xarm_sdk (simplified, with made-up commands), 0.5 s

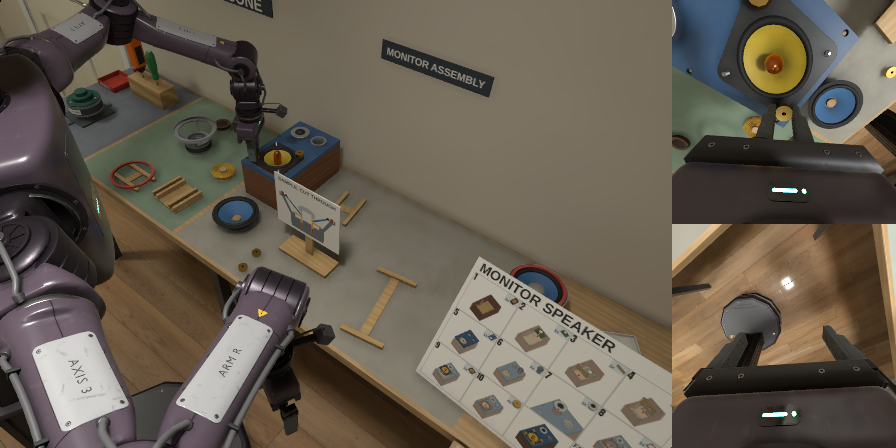R 302 -312 193, 0 0 -100, 0 -100 0, 110. L 516 393 148, 0 0 -100, -57 -82 0, 22. Base. Camera 213 -673 979, 33 62 -71, 89 -45 2
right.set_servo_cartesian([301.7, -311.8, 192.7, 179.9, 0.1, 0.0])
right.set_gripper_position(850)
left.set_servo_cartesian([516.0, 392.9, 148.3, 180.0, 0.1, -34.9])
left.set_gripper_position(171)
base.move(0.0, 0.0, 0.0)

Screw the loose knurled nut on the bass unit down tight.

right.set_servo_cartesian([301.8, -311.8, 192.7, 179.9, 0.2, 0.0])
left.set_servo_cartesian([516.5, 393.4, 148.4, 179.9, 0.1, -98.3])
left.set_gripper_position(248)
base.move(0.1, 0.0, 0.0)
